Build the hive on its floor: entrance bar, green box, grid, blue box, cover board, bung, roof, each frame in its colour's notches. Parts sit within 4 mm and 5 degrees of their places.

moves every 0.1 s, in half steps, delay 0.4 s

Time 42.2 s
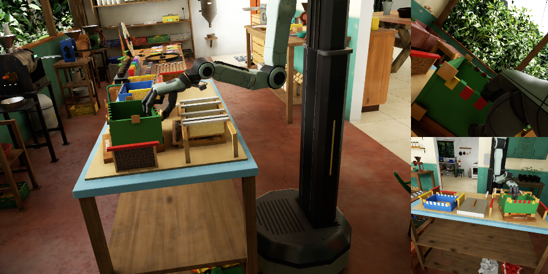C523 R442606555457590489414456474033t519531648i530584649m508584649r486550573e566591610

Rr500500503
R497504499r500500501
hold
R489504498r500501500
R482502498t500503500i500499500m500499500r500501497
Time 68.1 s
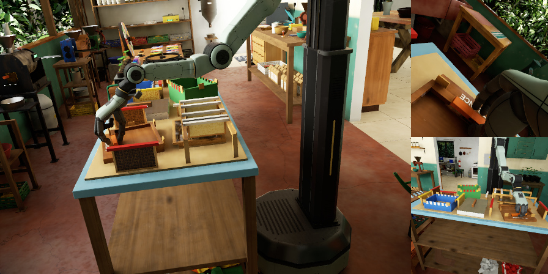C523 R400621543500600499406500465026t519533648i530579650m508579650r487548579e507560589

R510500503
R497500499
R488500496
R488498496
hold
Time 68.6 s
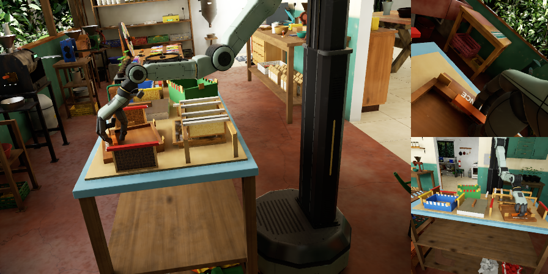C523 R402621543500600499406499465027t519533648i530579650m508579650r487548579e509562589

R500500500
hold
hold
R500500500499498498500
R498500501497496497500
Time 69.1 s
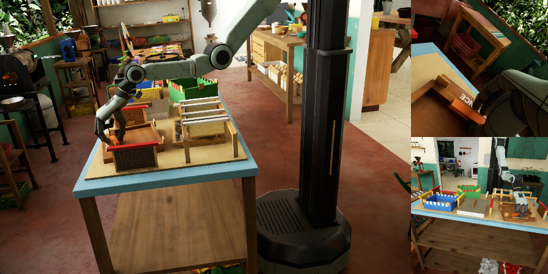C523 R400621543500600499406500465027t519533648i530579650m509579650r487548579e507560589

R499498503497496497500
R501498502497496497500
R501498502497496499500
R501500502496496500500
R500500500495496498500
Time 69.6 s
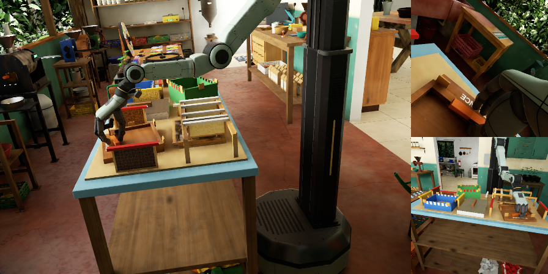C523 R400621543501600498407500463027t519533648i530579650m509579650r487548579e506559589

R500498500497496497500
R501498502497496497500
R501498502497498497500
R499498503497498497500
R498498501495496498500
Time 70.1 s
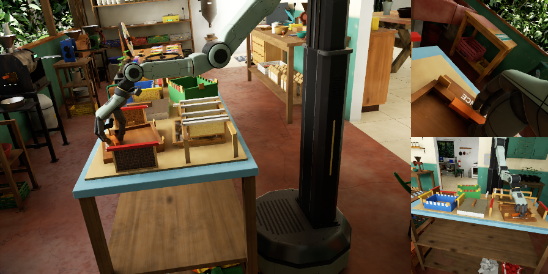C523 R400621543503600495408501460027t519533648i530579650m508579650r487548579e505559591

hold
R501500502497496499500
hold
hold
hold
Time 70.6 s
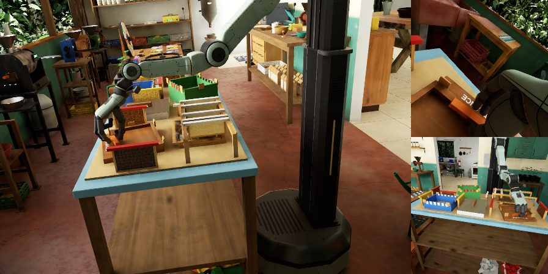C523 R400620543506599491410502457027t519533648i530579650m508579650r487548579e504557592

Rt500503500i500498500m500496499
Rt500505500i500496500m500494499
Rm500495500
Rt500504500i500496500m500496500
Rt500504500i500496500m500496500
Rt500504500i500496500m500495500
